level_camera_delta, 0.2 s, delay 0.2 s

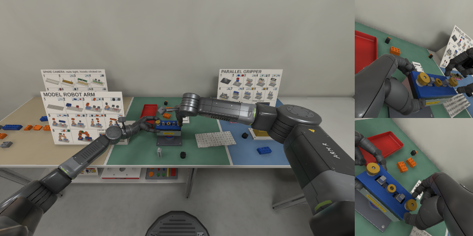R 9 482 451, -1 100 0, -20 0 98, 21, tips 15 22 125, 15 72 125, 6 43 72, -10 41 64, -21 39 58. L -103 518 453, 94 34 -1, -1 0 -100, 51, tips 15 -14 124, 24 -80 126, 6 -80 125, -10 -43 56, -22 -42 51. Base. Head 0 45. Camera 1471, 0 71 71, 100 0 0

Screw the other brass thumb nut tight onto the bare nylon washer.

R500493500500500500501t500500500i500499500m500500502r500500501l500500501 L500500500500500500486t504456486i498523496m499522494r500500500l501501501 B500500500 E500500
